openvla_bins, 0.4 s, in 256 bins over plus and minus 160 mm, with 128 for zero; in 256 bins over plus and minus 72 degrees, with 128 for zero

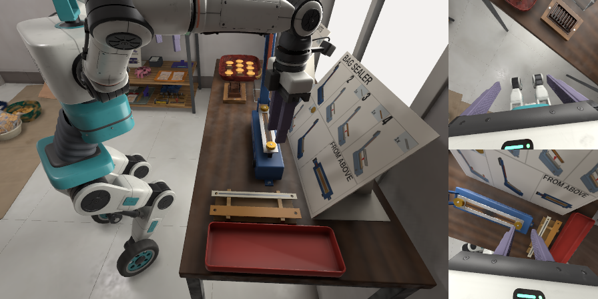R 132 -45 587, -1 76 65, 20 64 -74, 44. L -225 -421 921, -1 75 66, 65 50 -57, 128. Base. Camera 504, 1 -75 -66

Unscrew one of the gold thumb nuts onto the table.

128 129 127 128 128 128 87 129 129 128 128 128 128 255 132 128 130
